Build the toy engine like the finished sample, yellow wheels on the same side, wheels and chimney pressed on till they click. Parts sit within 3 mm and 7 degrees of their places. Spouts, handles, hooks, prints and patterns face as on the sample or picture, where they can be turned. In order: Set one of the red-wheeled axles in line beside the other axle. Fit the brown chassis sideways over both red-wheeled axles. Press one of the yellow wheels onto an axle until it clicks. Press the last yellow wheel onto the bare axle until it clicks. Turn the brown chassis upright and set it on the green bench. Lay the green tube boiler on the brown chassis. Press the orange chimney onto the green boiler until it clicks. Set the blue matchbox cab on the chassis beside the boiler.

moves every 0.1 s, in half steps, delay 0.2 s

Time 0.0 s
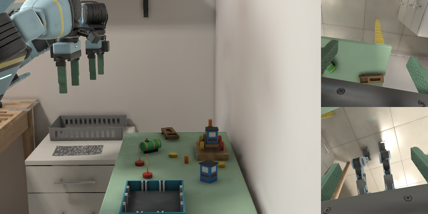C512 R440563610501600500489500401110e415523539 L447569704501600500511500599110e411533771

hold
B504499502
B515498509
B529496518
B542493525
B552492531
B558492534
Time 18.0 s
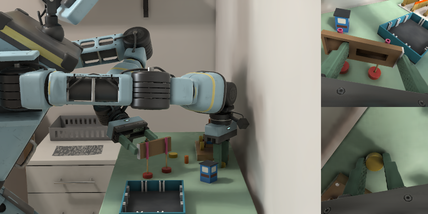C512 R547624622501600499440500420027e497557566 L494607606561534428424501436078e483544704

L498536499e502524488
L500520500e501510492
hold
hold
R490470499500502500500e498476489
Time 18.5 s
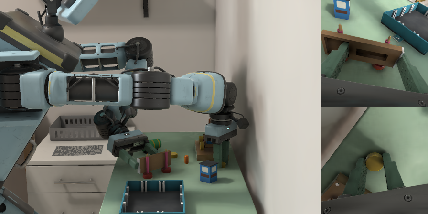C512 R548624622501600499440500420027e497557566 L494616606561534429424500435078e484552702

R479440495500508500500e494456475
R455426489502520501500
R430432482501530503500
R416436479499534502500 L500502500
R410442477499534502500
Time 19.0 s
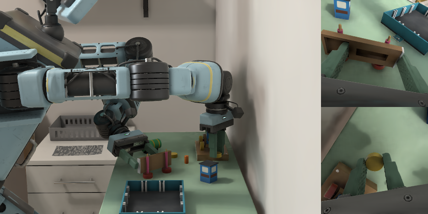C512 R540613620501600500432500426027e495548557 L494616606561534429424500435078e484551702

R409448477499536502500
R407454476499536502500
R406472478499532502500e475472455
R415496481499526502500
R447524488501514503500
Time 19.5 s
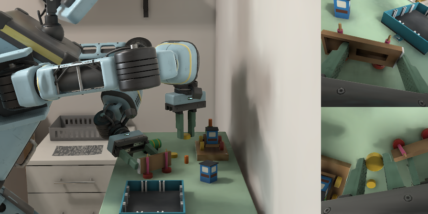C512 R516598615501600500412501452027e488539542 L494616606561534429424500435078e484552702

R482544496
R498534499
R502512501
R500500500
hold
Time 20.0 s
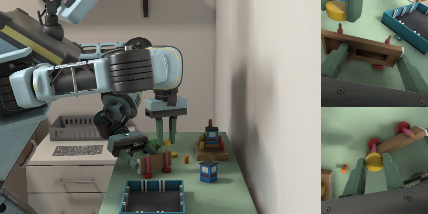C512 R507605613500600500408500460027e487542539 L494616606561534429424500435078e484552702

R500502500 L500500500
R500508500498500499500
R500512500
R502512501
R502510501
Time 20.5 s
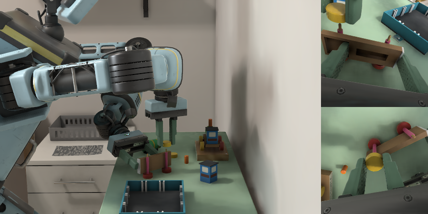C512 R507605612500600500409500460027e487542539 L494616606561534429424500435078e484552702

R500510500
R500510500
hold
hold
hold
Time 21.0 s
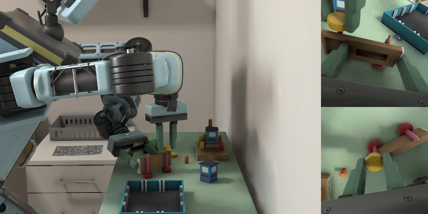C512 R507608613500600499409500460027e488543539 L494616606561534429424500435078e484552702

R500506500499500497500
R500514500
R500522500
R500528500
R501534498
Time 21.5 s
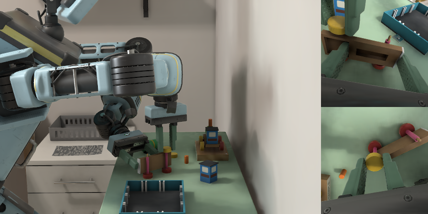C512 R507609613501600499409501460027e488544540 L494616606561534429424500435078e484552702

R501540498
hold
hold
hold
R501518496e502500501
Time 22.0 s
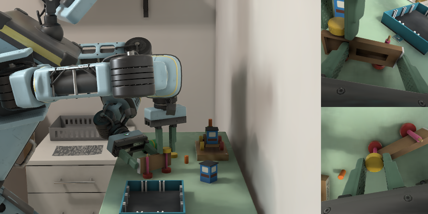C512 R507611613502600499409501460027e488545540 L494616606561534429424500435078e484552702

R501506496
R501498498499500502500
R501492498
R500490500
hold
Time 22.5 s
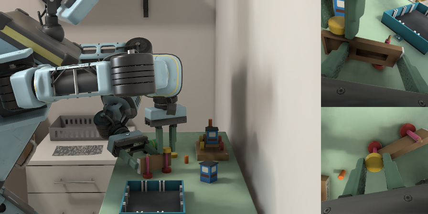C512 R507610613501600499409501460027e488544540 L494616606561534429424500435078e484552702

hold
hold
R500500500
R500504500500500500516
hold
hold
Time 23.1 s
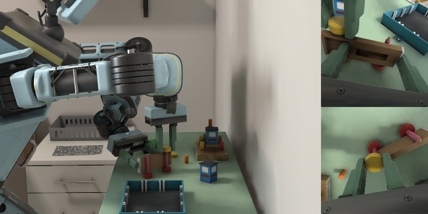C512 R507610613501600499409501460027e488543540 L494616606561533429424501435078e484551702

hold
R500498500
R501472504
R502446513500498500500
R506444542500492500500
R512456574500486500500e523474569
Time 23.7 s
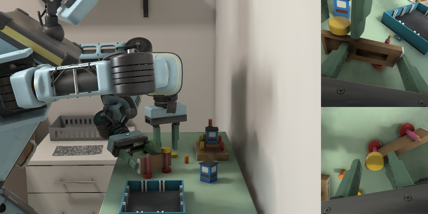C512 R507606613501600499409501460043e488541541 L494616606561534429424500435078e484552702

R515476592500484500500e527482588
R515494598500482500500e526494596
R514518594502482501500
R512536587502484501500
R511562567502484501500
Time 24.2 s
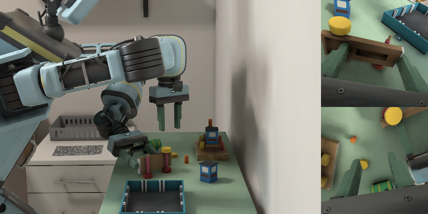C512 R510598632501600499414500449043e493538558 L494616606561534429424500435078e484552702

R508578545501486498500
R504574520501492498500
R501556504
R500532500
R500510500
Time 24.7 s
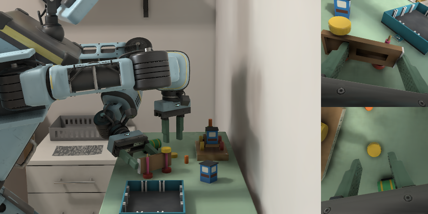C512 R513614648501600499421500438043e497547574 L494616606561534429424500435078e484552702

hold
hold
R500514500
R500530500502498501500
R500534500
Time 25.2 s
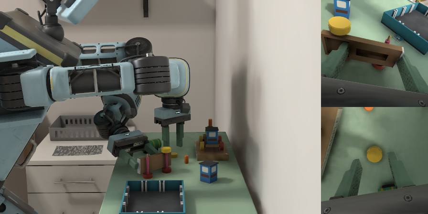C512 R513618648501600499421501438043e497550574 L494616606561534429424500435078e484552702

R501528498
R498516499
hold
hold
R500500500500500500478
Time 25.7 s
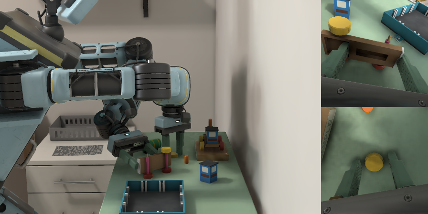C512 R513625648501600500422501437043e497554574 L494616606561534429424500435078e484552702

hold
hold
hold
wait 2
R499468497500498500490e499474497
R496434492500492500500
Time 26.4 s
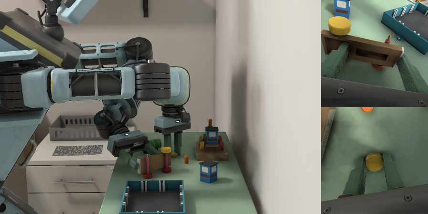C512 R513625648501600500422501437027e497554574 L494616606561534429424500435078e484552702

R490414473500478500500
R481416451499464502500
R473426431499458502500
R467442419500456500500
R464458409500456500500
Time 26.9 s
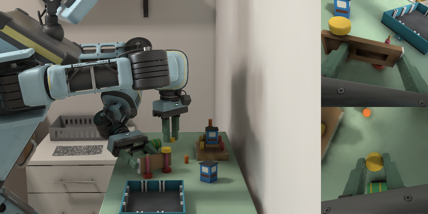C512 R510609642501600500433501426027e496544567 L494616606561534429424500435078e484552702

R461468404497458501500e468486404
R460474402497458501500e461488406
R460480402499458502500e453494403
R461498406499462502500
R467520419499470502500
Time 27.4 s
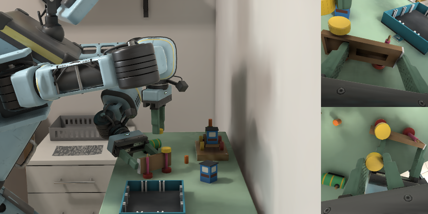C512 R500597618501600500467500406027e488539542 L494616606561534429424500435078e484552702

R481542451499484502500
R493550483
R499534497498500499500
hold
R499500502
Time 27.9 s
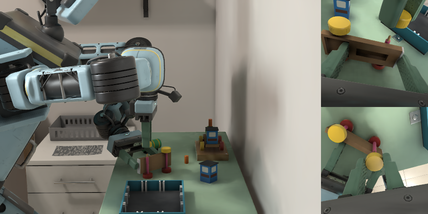C512 R493603601500600500488500401027e480544526 L494616606561534429424500435078e484552702

hold
R502502501
R502508501
R502512501
R502512501
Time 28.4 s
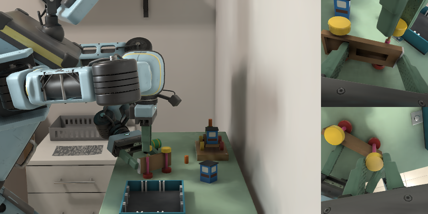C512 R493605601500600500488500401027e480545526 L494616606561534429424500435078e484552702

R500510500
R500510500
R500510500
hold
hold
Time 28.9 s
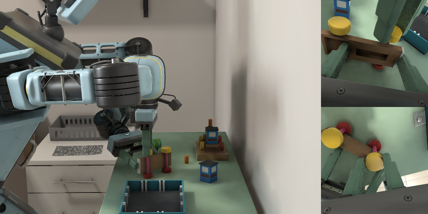C512 R494608602500600500488500401027e480547526 L494616606561534429424500435078e484552702

hold
R500508500501500498500
R500516500
R500522500e501506498
R500528500e502506501
R500534500
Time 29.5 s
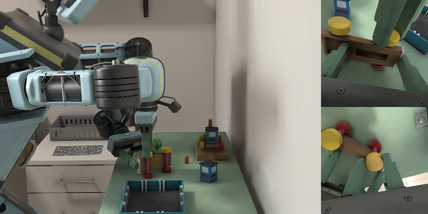C512 R494610602501600500488500401027e480547526 L494616606561534429424500435078e484552702

R500540500
R501538498501500503500
R498534499
hold
hold
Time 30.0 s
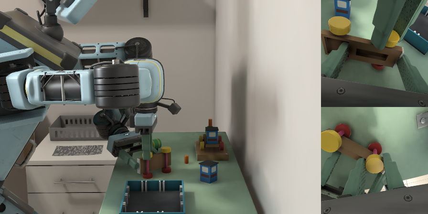C512 R494611602502600500488500401027e480548526 L494616606561534429424500435078e484552702

R499516497
R499504497499500504500
R499496497
R498490499
R500490500
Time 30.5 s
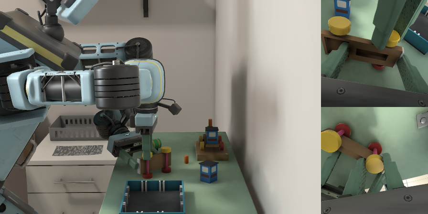C512 R494611602501600500488500401027e480548526 L494616606561534429424500435078e484552702

hold
hold
hold
hold
R499500502
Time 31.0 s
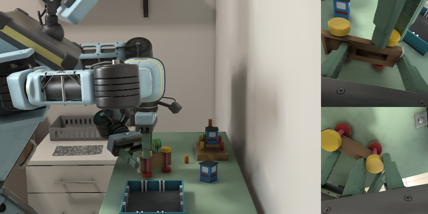C512 R494610601501600500488500401027e480547526 L494616606561533428424500435078e484552703

R499504502500500500516
R500504500
hold
hold
R500496500 L501498503504500501500
R500472500 L504482508512500508500
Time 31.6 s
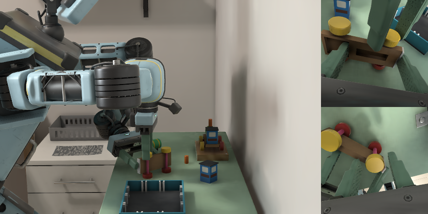C512 R494610602501600500488500401043e480548526 L494616606561534428424500435078e484552702

R499450497 L504468512518500515500
R499462497 L501474509513500511500e495464520
Re496488499 L499492504e503532541
R500500500 L501502503501500503500e505564546
Le501570540
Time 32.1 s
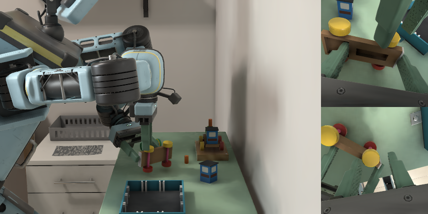C512 R493603601501600500488500401043e479544526 L494612608558545432424501435078e483545707

Le498572537
Le495572534
Le491572531
Le488572523
Le484572522
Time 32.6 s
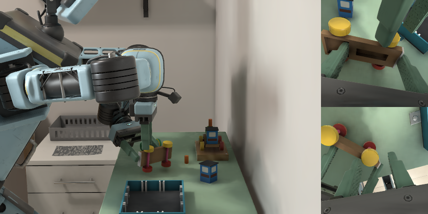C512 R493603601501600500488500401043e479544526 L495612608558546433424500435078e483560715

Le481574519
R500500500500500500540 Le480568516
R500482483500500500540 L504500512513500511500e493516508
R496456456500500500540 L508498526529500525500
R494460432500500500540 L509498535541502533500
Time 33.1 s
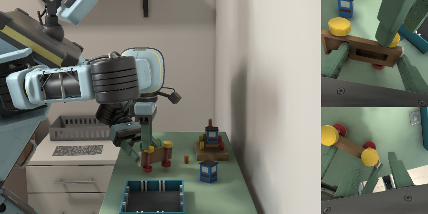C512 R493603601500600500488500401054e478543525 L495612608557548433424500435078e479579721

R491488416500500500535 L507500541546502537500
R491516427 L510502546548500540500
R495534454 L509502548548500540500e507430475
R498530480 L506504549548500540500e505456466
R500514494 L506506549548500540500e505466461
